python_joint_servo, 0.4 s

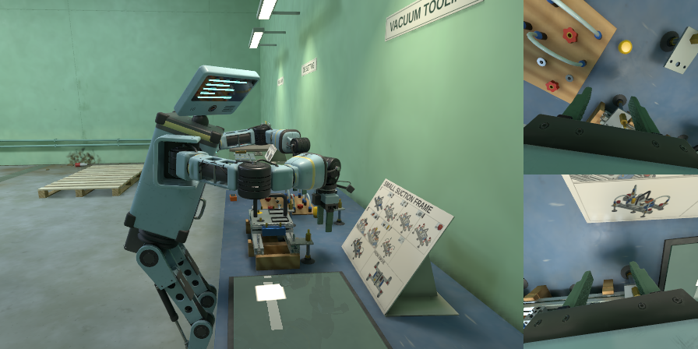R joints 106 50 -86 89 88 -91 -149, 536 -320 112, -2 0 -100, 13 -99 0, 66. L joints 118 19 -98 86 -82 84 89, 519 61 141, 0 -2 -100, 38 -92 2, 66. Torso joints 457. Base. Camera 234 -1422 529, 7 98 -20, 100 -7 -1
right.servo_j([1.846, 0.879, -1.496, 1.559, 1.530, -1.596, -2.596])
right.gripper.move(0.066)
left.servo_j([2.061, 0.334, -1.716, 1.508, -1.431, 1.464, 1.548])
left.gripper.move(0.066)
torso.move(0.457)
base.move(0.000, 0.000, 0.000)

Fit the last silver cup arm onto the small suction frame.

right.servo_j([1.838, 0.862, -1.498, 1.538, 1.522, -1.582, -2.606])
left.servo_j([2.027, 0.382, -1.738, 1.330, -1.445, 1.457, 1.598])
